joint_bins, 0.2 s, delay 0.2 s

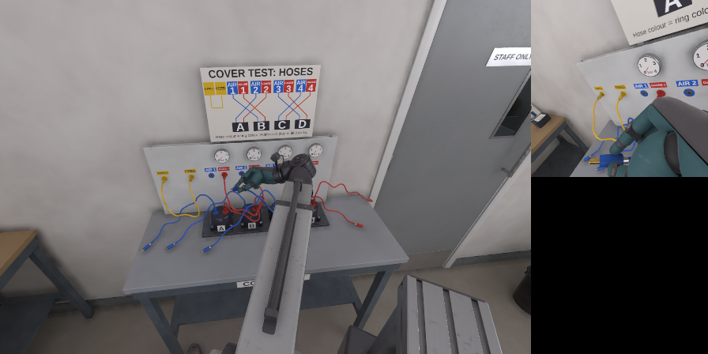R joints 78 100 62 63 -94 -3, 351 -452 1196, 54 70 -48, 75 -66 -12, 0, tips 12 40 122, 19 60 122, 7 33 70, -7 29 63, -17 29 67. Torso joints 699. Base. Head -64 35. Camera -10 90 1696, 35 -74 -58, -90 -43 0

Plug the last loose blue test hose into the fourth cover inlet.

117 122 120 121 140 124 1 128 128 128 128 128 128 128 128 128 128 128 128 128 128 128 128 128 128 128 128 128
